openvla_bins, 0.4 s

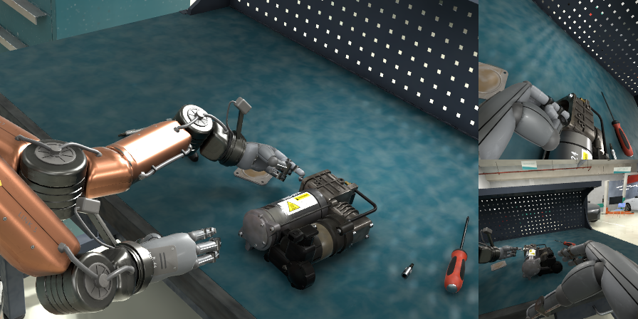R -87 111 1103, -3 -4 100, 99 -11 2, 81, tips 13 -10 103, 18 89 104, 3 90 105, -11 90 102. L 107 24 1442, 84 47 -26, -31 2 -95, 0, tips 18 -37 67, 14 -41 105, 5 -37 62, -9 -34 55. Camera 874, 9 -84 -54

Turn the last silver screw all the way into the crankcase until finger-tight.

128 128 128 128 128 128 255 128 128 128 128 128 128 128 128 128 128 128 128 122 135 129 128 128 128 0 128 128 128 128 127 128 128 128 128 128 128 128
